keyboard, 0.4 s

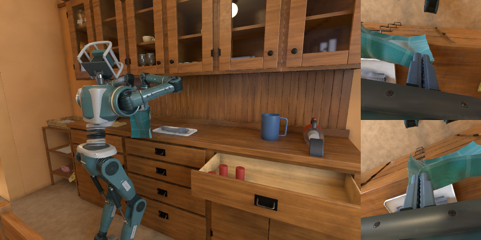R -258 176 1422, -4 100 -5, -79 0 62, 2. L -401 176 1535, -4 100 -5, -78 0 63, 2. Base. Camera 599, -1 20 98, 100 3 0

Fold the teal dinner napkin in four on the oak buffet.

B 1 38 1.8
